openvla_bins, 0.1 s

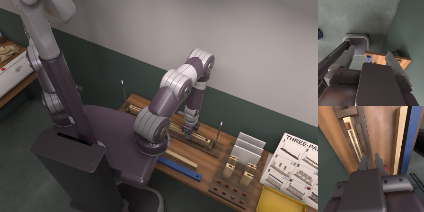R 158 149 1362, 1 61 79, -49 69 -53, 26. L -475 -22 1401, 2 63 77, 49 -68 54, 94. Base. Camera 1276, -2 -62 -78

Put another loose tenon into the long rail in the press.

137 142 114 128 128 128 71 128 128 128 128 128 128 255 128 128 128
